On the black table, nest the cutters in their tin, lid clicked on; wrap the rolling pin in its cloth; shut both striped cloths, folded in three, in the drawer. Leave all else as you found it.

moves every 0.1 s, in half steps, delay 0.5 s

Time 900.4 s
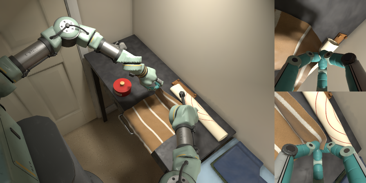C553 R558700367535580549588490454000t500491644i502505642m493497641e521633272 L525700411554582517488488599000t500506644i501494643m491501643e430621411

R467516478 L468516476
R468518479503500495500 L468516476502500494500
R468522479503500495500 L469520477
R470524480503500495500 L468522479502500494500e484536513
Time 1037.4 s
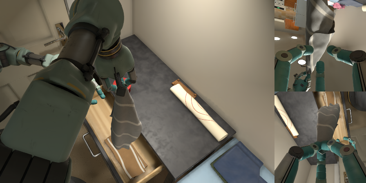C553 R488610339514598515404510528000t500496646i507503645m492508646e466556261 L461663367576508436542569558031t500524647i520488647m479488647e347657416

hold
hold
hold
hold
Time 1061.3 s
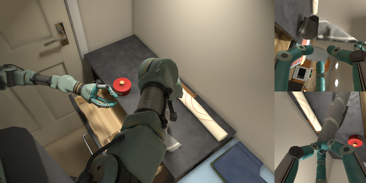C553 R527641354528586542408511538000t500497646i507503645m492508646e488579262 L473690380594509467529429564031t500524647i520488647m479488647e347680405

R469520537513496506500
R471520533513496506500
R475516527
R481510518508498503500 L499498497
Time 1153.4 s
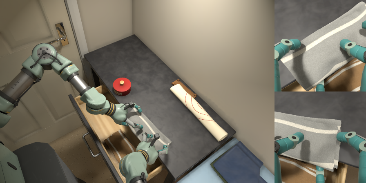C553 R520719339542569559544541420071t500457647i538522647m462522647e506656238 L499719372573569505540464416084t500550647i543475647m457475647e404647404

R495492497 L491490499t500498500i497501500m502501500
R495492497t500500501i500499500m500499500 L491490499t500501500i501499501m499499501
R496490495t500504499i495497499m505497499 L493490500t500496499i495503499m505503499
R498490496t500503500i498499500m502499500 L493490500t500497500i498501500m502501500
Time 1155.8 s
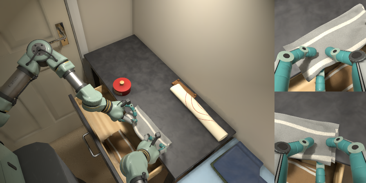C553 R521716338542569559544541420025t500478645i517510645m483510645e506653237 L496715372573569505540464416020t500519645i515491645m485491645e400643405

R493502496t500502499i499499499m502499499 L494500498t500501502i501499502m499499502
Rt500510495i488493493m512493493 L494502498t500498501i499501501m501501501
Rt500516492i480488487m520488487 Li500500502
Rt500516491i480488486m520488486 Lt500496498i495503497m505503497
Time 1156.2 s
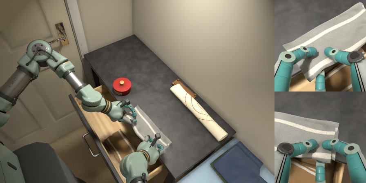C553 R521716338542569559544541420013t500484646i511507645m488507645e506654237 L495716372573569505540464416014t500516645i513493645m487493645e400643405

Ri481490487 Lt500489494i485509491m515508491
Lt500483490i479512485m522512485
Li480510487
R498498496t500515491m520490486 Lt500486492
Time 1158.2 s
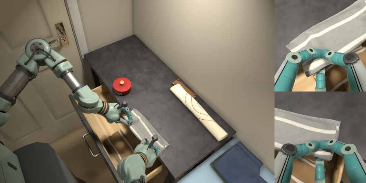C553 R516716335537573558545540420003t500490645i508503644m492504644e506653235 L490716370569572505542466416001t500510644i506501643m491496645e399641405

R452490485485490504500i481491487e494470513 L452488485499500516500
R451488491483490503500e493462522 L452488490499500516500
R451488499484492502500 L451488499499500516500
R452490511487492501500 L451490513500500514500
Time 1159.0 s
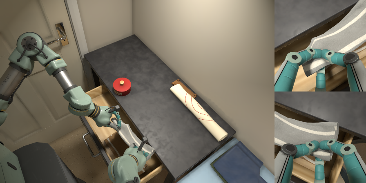C553 R504715328527581552549535420002t500490645i507502643m491503644e504646232 L478714363558582506547473416001t500510644i506501643m490496645e398631400

R451498566495496497500 L452498569e424536546
R453498567495496497500 L453498567503500502500e424542543
R453498567497496498500 L453498567503498502500e424538539
R453498567497496498500 L453498567
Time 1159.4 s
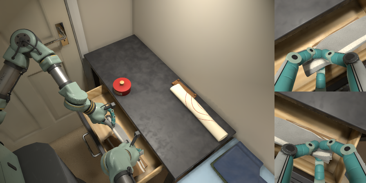C553 R496714332524585547552529420002t500490645i507502643m491503644e503642240 L470713367552585506549476416001t500510644i506501643m490496645e393629402

R451498566498496496500 L453498567e425534527
R453498567498496496500 L455498568503500502500e422538527
R451498566498496496500 L455498568
R453498567497496498500 L455496568502500504500
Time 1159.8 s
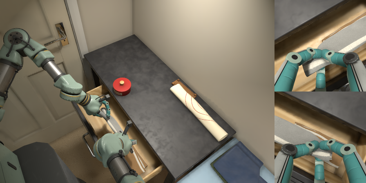C553 R489714341525586545554527420002t500490645i507502643m491503644e501639253 L464713376551586506549477416001t500510644i506501643m490496645e381634410

R454498566497496498500 L456498567
R458502563497496498500 L459500566e437536511
R464504562498496496500 L465504563502500501500e445540511
R473512559 L474510562503500502500e458534508
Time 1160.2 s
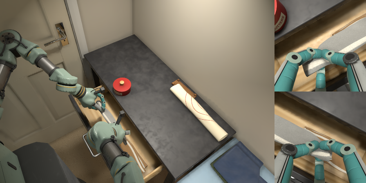C553 R481714353525586544556524421002t500490645i507502643m491503644e497639266 L456713388550586507550478416001t500510644i506501643m490496645e369639414

R483516558 L482516560
R490522556499500497500 L489522557
R495524554 L494524556503498499500
R499526552 L496524553503498499500
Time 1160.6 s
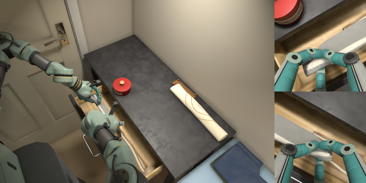C553 R475714363525587543558522422002t500490645i507502643m491503644e492638278 L450714399549587508550479416001t500510644i506501643m490496645e358644417

R501528549 L499526549e496532507
R506530542498500499500 L503528543e503532507
R508534534 L508532534
R515534524 L512534525
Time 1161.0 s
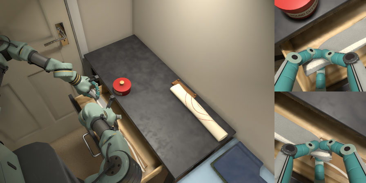C553 R472716371526587543559521422002t500490645i507502643m491503644e487641287 L447716407548587509550480416001t500510644i506501643m490496645e352648418

R518534517 L515532517
R518528509 L515526510
R513522506 L513518506
hold
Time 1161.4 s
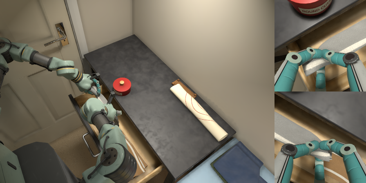C553 R472721380527587542559520421002t500490645i507502643m491503644e484645294 L447721416548587510551481416001t500510644i506501643m490496645e350652419

hold
hold
hold
R502502497 L499502497502500501500
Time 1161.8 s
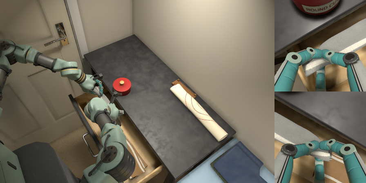C553 R474727383527587541559519421002t500490645i507502643m491503644e483650297 L449726419548587510551481416001t500510644i506501643m490496645e353656419

R502506497 L499506497
R504514498 L500514500501500503500
R501520498499500502500 L500520500
R498526496496500502500 L498524499499500504500
R494526494492500504500 L493526496500500507500
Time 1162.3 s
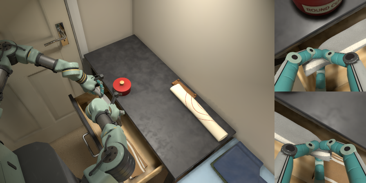C553 R475728384527587541559519421002t500490645i507502643m491503644e483652298 L450727419549587510551481416001t500510644i506501643m490496645e354656420

R488526490491500506500 L487524491498500511500
R483524486488500507500 L482524488498500513500
R478522483488500507500 L479522484497500515500
R477520480487500508500 L478520483497500515500
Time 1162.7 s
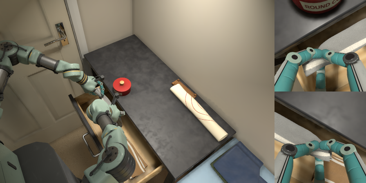C553 R475730384527587541559519421002t500490645i507502643m491503644e483653298 L450730420548587510551482416001t500510644i506501643m490496645e355657420

R476520479487500508500 L476518482497500515500
R476518479487500508500 L474518481497500515500
R473518480487500508500 L474520481497500515500m522511485
R473520480487500508500 L474520481497500515500
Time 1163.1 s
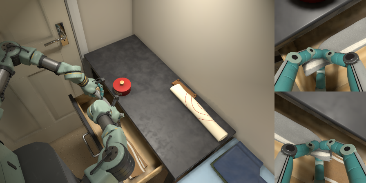C553 R474734383524589538558518421002t500490645i507502643m491503644e483656299 L449734419544589509552483416001t500510644i506501643m490496645e356658420

R474520481487500508500 L476522482496500517500
R476522482487500508500 L478522483496500517500
R479522481486500510500 L479522484498500518500e522508500
R481524482486500510500 L481522485498500518500e519512500
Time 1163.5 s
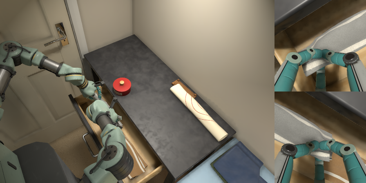C553 R470738380520593531558515420002t500490645i507502643m491503644e482657301 L445738416536593508553486416001t500510644i506501643m490496645e358658420

R481522485486500510500 L483522486496500517500e522512500
R484520487486500510500 L483520489496500517500e522510500
R488516490 L488516492497500512500
R492512490491500506500 L492510494498500511500
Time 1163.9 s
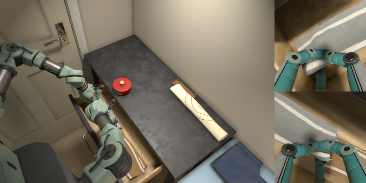C553 R466742378516596525557512419002t500490645i507502643m491503644e481659302 L441742414528596506554489417001t500510644i506501643m490496645e360658420

hold
L495502497
hold
hold
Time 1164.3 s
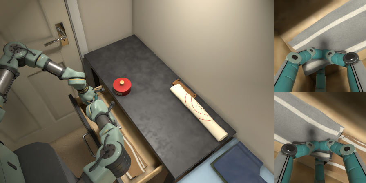C553 R463745376511598519557509418002t500490645i507502643m490502644e480662303 L439745412521598504555492417001t500510644i506501643m490496645e362659420

hold
hold
hold
hold
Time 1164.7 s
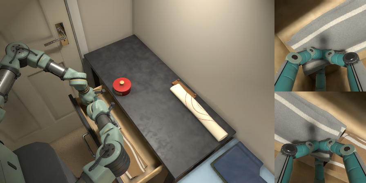C553 R462747375508599515556508418002t500490645i507502643m490502644e479663304 L438747411516599503555493417001t500510644i506501643m490496645e364659420

R502498497 L500496500
hold
Rt500513493i485493490m519492488 Lt500489494i486503492m518509489
R504498498t500511494i487494492m517494490 Lt500491496i489502495m515507492
Rt500510495i488495493m515494491 L500496500t500493496i491501495m513506492
Rt500504498i495499498m508498496 Lt500497499i497498499m507503496
R502496497t500496501i505505502m498504501 Lt500505501i506493503m498497500
R503496499t500494502i508507503m495506502 L500496500t500507502i509491504m495496501
Rt500493502i509507503m495506502 L501496498t500507501i509491503m495496501
Rt500496501i506504502 Lt500504501i505495502
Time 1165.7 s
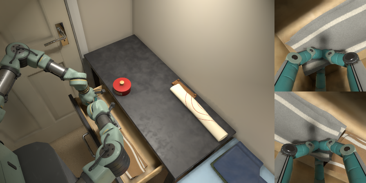C553 R462747375508599515556508418002t500489645i507502643m490502645e479664304 L438747411516599503555493417002t500510645i506501643m490496645e365660420

Rt500497500i504502501m497502500 Lt500503500i504497500m497498500
Rm498501500 L501496498i502499500
hold
hold
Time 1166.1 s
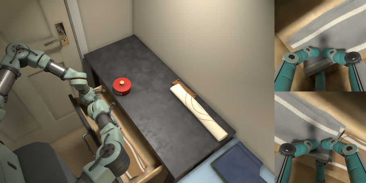C553 R463747376509599515556507418012t500485646i512507645m488507646e479664304 L438747412516599503555494417013t500515646i512494646m487493646e365660420

R501496498t500498500i501501500m498501500 Lt500502500i501499500m498499500
R501492498 L501492498
R501488498 L501486498
R501482498 L501480498i501500500
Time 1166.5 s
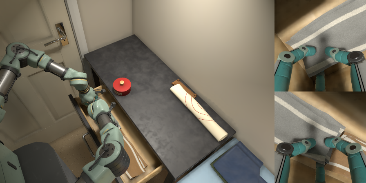C553 R463747376509599515556507418022t500481647i517509647m484509647e479664304 L438747412516599503555494417022t500519646i516490646m484491646e365660420

R502476497 L499476497
R499472497 L499472497
R499468497 L499470497
R498466496 L498466496
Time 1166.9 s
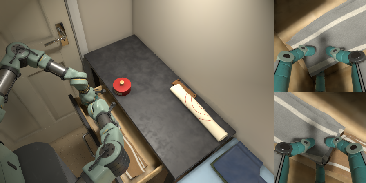C553 R463747376509599515556507418025t500479647i517510647m482510647e479664304 L438747412516599503555493417025t500521646i517490647m482490646e365660420

R498464496 L497464493
R496462495 L496462492
R494460494i501500500 L496460492
R494458491 L496458492
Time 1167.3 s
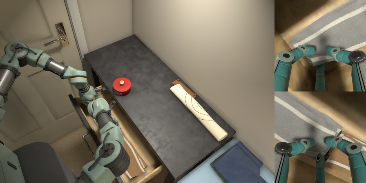C553 R463744376509599515556507418025t500479647i518510647m482510647e479662304 L438744412516599503555493417026t500521646i518490647m482490646e364658419

R493456493t500499500i502501500m499501500 L494454491t500501500i501499500m499499500
R491450492i501501500 L494450491
R491446492t500497500i502501500m498501500 L492444490t500502500i502499500m498499500
R489440491t500498500 L489440491i502499500
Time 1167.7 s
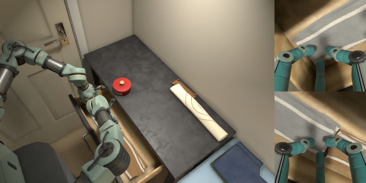C553 R463739376509599515556507418026t500479647i518510647m482510647e479658304 L438739412516599503555493417026t500521646i518490647m482490646e363656419

R489440491t500498500i502501500m498501500 L489440491t500503500i502499500m498499500
R489440491 L489440491t500502500
R492448490t500499500m498501500 L491448492i501499500
R494458491t500499500 L493460493m499499500
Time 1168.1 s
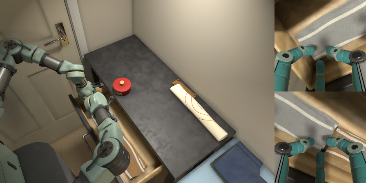C553 R462734375509599515556508418027t500479647i519511647m481511647e479654303 L437733411516599503555493417027t500522646i519489647m481489646e361653419

R496472492 L494472494
Li501500500
hold
L499494497
